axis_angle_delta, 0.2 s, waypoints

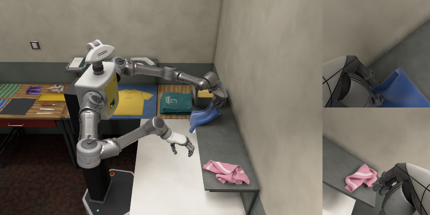R 615 -337 496, 18 0 -98, 98 1 18, 59, tips 12 13 134, 24 88 136, 6 89 135, -11 89 131. L 801 187 426, -22 -3 -98, -97 -12 22, 1, tips 17 -44 133, 24 -61 136, 5 -61 136, -11 -54 132. Base. Camera 649 -1256 1485, -13 79 -61, 99 16 0

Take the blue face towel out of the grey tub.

right position: 0.0 0.0 0.0; rotation: -0.24 0.97 -0.08 0.5; gripper: 5.9; thumb: -0.1 0.0 0.0; index: 0.0 0.0 0.0; middle: 0.0 0.0 0.0; ring: 0.0 0.0 0.0
left position: 1.8 0.1 1.2; rotation: -0.01 1.00 -0.06 0.7; gripper: 0.0; thumb: 0.3 -2.9 -1.4; index: -0.3 2.0 -0.9; middle: 0.0 1.1 -0.6; ring: 0.0 -0.1 0.0
base: 0.0 0.0 0.0
